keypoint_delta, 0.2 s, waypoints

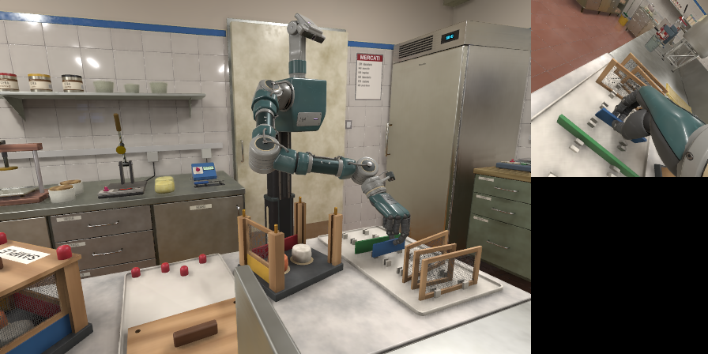R 375 347 767, 3 100 -5, 47 -6 -88, 1, tips 15 38 124, 23 55 125, 6 54 125, -10 41 61, -21 39 55. Base. Camera 406, 0 19 98, 100 2 0

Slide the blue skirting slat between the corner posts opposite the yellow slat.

R500479500502499496498499504t501512496i499495498m500494497r500500498l500500498
